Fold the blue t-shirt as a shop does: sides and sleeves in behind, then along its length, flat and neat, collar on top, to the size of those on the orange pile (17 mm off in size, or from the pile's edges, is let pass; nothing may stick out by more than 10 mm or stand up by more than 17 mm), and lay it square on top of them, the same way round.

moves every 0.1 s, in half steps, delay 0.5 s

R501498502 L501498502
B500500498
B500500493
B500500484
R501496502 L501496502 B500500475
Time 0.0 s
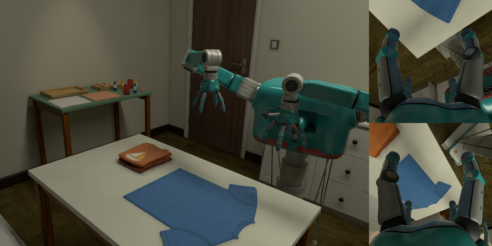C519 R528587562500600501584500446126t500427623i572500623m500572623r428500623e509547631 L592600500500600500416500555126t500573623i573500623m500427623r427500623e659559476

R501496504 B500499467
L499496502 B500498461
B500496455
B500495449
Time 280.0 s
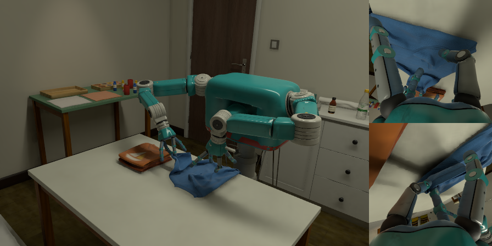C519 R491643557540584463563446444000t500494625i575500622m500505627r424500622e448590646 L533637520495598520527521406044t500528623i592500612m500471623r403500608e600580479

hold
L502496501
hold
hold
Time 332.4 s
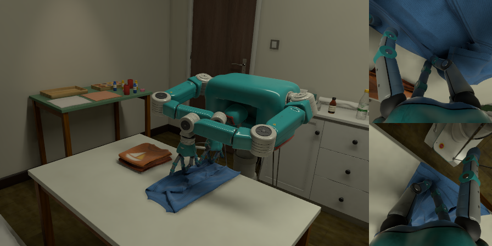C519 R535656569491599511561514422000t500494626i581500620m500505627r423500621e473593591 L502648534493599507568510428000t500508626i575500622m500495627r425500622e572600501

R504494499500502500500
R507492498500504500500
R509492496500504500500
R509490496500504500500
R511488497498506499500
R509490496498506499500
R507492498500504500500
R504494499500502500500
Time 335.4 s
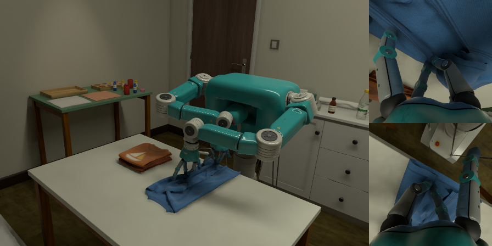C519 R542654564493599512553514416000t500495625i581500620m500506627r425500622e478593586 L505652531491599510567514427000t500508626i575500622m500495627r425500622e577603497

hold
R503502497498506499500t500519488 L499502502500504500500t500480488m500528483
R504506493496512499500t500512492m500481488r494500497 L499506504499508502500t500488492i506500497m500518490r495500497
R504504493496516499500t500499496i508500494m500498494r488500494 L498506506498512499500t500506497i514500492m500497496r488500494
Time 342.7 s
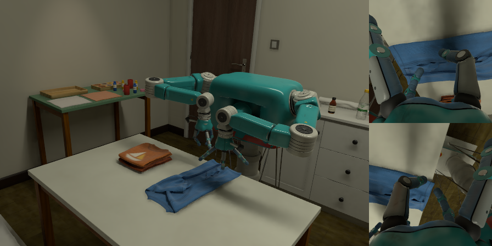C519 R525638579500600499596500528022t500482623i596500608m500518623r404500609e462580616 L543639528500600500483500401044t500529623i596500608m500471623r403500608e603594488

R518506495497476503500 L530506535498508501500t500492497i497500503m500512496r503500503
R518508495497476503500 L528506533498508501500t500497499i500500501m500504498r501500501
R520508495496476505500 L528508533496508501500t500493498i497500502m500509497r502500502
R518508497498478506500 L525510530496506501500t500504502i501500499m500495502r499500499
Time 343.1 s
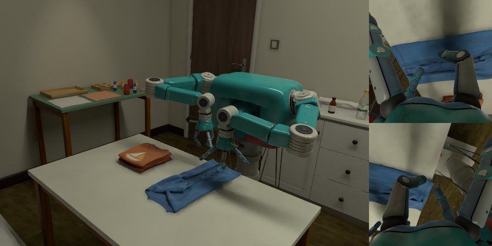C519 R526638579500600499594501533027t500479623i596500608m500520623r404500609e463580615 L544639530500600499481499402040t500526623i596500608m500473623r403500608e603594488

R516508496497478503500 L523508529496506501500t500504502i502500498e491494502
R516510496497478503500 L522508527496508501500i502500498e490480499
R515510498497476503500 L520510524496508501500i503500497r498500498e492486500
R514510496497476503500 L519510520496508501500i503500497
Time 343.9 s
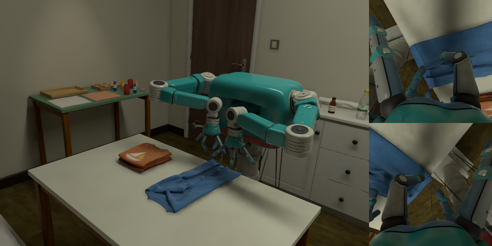C519 R534643576495600494577508564034t500476623i596500608m500524623r404500609e469582606 L555644543498600493471492405033t500523623i593500611m500477623r405500610e601594489

R509512496497482503500 L506512508496506501500
R509514496496486501500 L505514505496504501500
R507516496496488501500 L505516505495502503500
R507516498497490503500 L505516505497502503500
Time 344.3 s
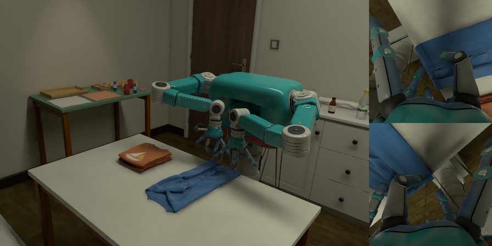C519 R536646575493599492564511576034t500476623i596500608m500524623r404500609e471583603 L558647547496599490465490407034t500524623i592500612m500477623r405500610e599595490

R507518498497490503500 L505516505498504501500
R507520498496488501500 L505518504496504501500
R505520497496488501500 L503518503496504501500
R505520497497490503500 L503520503498502501500
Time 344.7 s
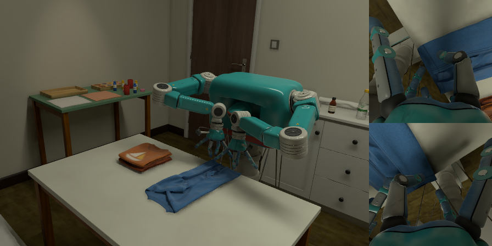C519 R538649574493599489555513583034t500476623i596500608m500524623r404500609e473584601 L560650548495599487462487408034t500524623i592500612m500477623r405500610e598598491

R503518497497490503500 L503518503498502501500
R502510501 L501510502498502501500
hold
hold
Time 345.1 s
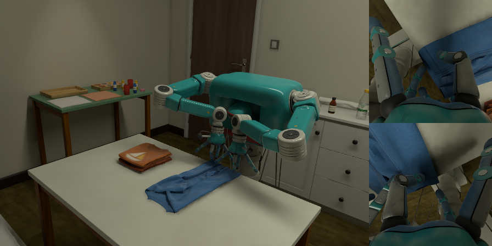C519 R539654573493599485546517587034t500476623i596500608m500524623r404500609e474587600 L560655549493599484460483410034t500524623i592500612m500477623r405500610e597600492

hold
R500500500496500501500 L502500501496500501500
R500504500491500502500 L502504501491500504500
R501506502491500504500 L502504501490500506500
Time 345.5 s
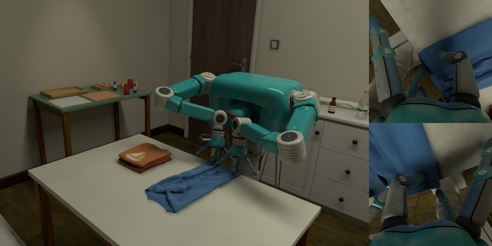C519 R540658572492598483541519589034t500477623i596500608m500524623r404500609e475589599 L560658549492598483459481411034t500524623i592500612m500477623r405500610e597603493

hold
R500500500 L502500501
L500502500
R502500501
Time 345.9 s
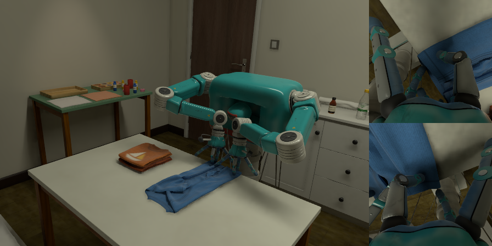C519 R540658572491598481541521589034t500477623i596500608m500524623r404500609e475589600 L561659549492598481459479411034t500524623i592500612m500477623r405500610e597603493

R503500503 L503500503m500500501
R505500505t500499500 L505500505r497500497
R508500508 L507500506
R508502508 L508502508
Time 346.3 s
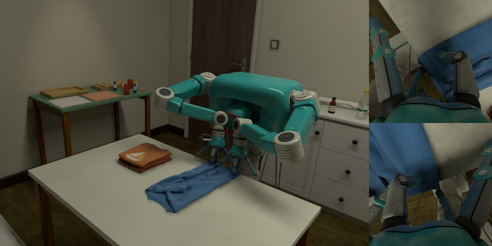C519 R540659572490597477541525588033t500477623i596500608m500524623r404500609e475590599 L561660549490597478459475412034t500524623i592500612m500476623r405500610e595603494

R508502508t500501500 L508502508r498500498
R506500508t500502500 L506500508m500500499
R505502505 L505502505t500497499
R503502503t500503500 L505502504
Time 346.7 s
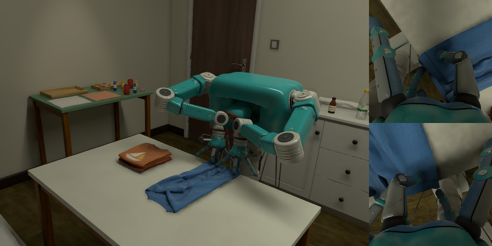C519 R540659572490597477541525588035t500475623i596500608m500524623r404500609e476590599 L561660549489597477459475412035t500525623i592500612m500476624r405500610e595604495

Rt500504500 Lt500496499
hold
Rt500504499 Lt500497499m500501500r499500499
Rt500504499 Lt500495498i503500497m500506498
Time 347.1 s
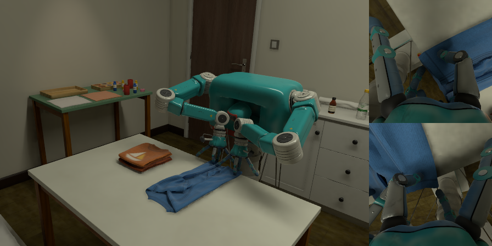C519 R541659573490597477541525588036t500474624i596500608m500524623r404500609e476591599 L562660551489597477459475412036t500526624i592500612m500476623r405500610e595605495

R502502501t500503499m500494500 L502500501502500499500t500490496i501500499m500514495r502500501
R499502498504498499500 L501498498503500497500t500484493i499500501m500521489r504500503
R497502495t500501500 L499498496505500497500t500484493i497500502m500521489r505500504
R497500495m500494500 L497496495507500498500t500488495i496500503m500515492r504500503
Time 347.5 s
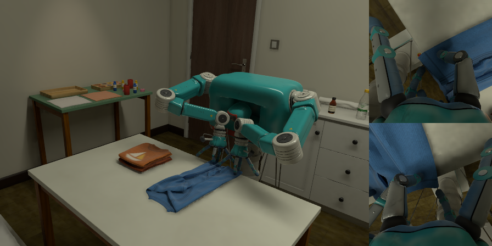C519 R541659573490597477541525588035t500475624i596500608m500524623r404500609e477591598 L562660551489597477459475412035t500525623i592500612m500476623r405500610e595605495

R499500496502500499500m500494499 L494494492512500495500i496500503r503500502
R498500493505500497500t500499500 L493492488519500491500t500495498i495500504m500512494r503500502
R496498491509500496500m500494500 L494492486524498490500t500495498m500514493
R496496491516500494500 L495494488524498488500t500494498i498500501m500512494
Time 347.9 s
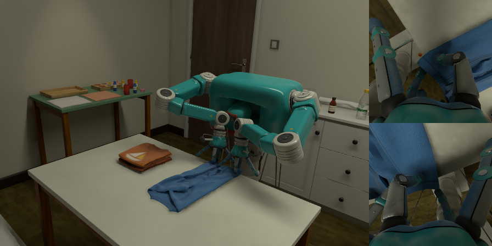C519 R541659573490597478540524588029t500477623i596500608m500519624r404500609e477591598 L562660550490597478459476412010t500514619i590500614m500491617r410500614e595605495

R496494493522500489500m500495500 L496494493522500489500t500497500m500506498r499500499
R494494490526502489500m500494500 L496492493517500492500t500499502i499500500m500501501r499500499
R494494490526502489500m500494500 L498492493512500495500t500498501i497500502m500503500
R498494493522500489500m500494499 L500494494507500498500i496500502m500504499
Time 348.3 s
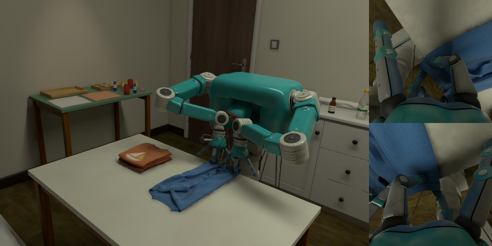C519 R541659572491598480540522589021t500479622i596500608m500514623r404500609e476590599 L562659549495599490458489410000t500508617i586500617m500494616r416500618e599604492

R497494495515500492500m500493501 L499494498504500499500t500497499i496500502m500506498
R499494498509500496500m500493501 L500494500t500497499i498500501
R501494498m500493501 Li498500501
Rt500506498i498500502m500489491r501500501 L502494501i497500501
